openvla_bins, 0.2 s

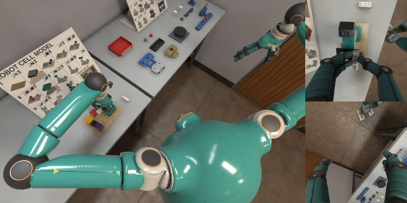R 475 -202 755, -12 43 90, -99 -13 -7, 126, tips 0 -75 146, 12 74 147, -12 74 147. L -240 28 744, -21 39 90, 83 56 -5, 9, tips 0 12 144, 12 -14 146, -12 -14 146. Base. Camera 875, 12 -43 -89

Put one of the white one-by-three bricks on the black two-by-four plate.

128 128 128 128 128 128 255 128 128 128 128 128 128 128 128 128 128 128 129 128 128 128 0 128 128 129 128 128 127 128 128 127 128 128 128
